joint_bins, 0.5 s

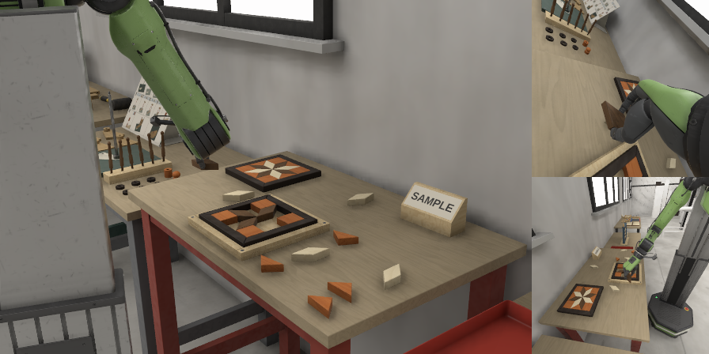R joints -6 28 102 -66 33, 452 -377 143, -3 -16 -99, 91 -42 4, 19, tips 15 24 124, 15 70 125, 7 45 63, -10 42 56. Torso joints 939. Base. Camera -1173 -160 683, 91 -22 -34, -25 -97 -4

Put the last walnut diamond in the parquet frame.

64 172 126 183 187 8 128 128 128 128 128 128 128 128 127 127 129 127 128 128 128 128
